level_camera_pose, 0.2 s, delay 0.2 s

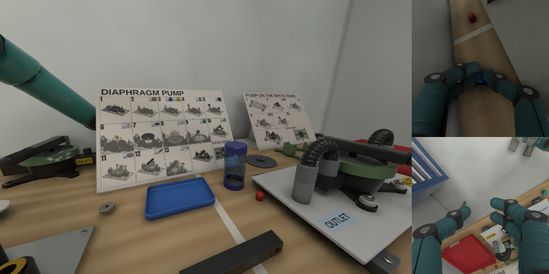R 494 -94 -37, 1 100 0, -98 1 19, 27, tips 0 -23 146, 12 22 147, -12 22 147. L -222 207 568, 74 58 34, 10 39 -91, 5, tips 0 12 145, 12 -8 146, -12 -12 147. Base. Head 30 15. Camera 228, 0 26 97, 100 0 0
R623477241501600500402501519027t500500500i500500500m500500500 L444552392574558534510539409005t500500500i500500500m500500500 B500500500 E500500

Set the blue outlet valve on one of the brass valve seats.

R623477241501600500402501519028 L442549391574558534510539409000t500498499i500501500m500503499 E499500
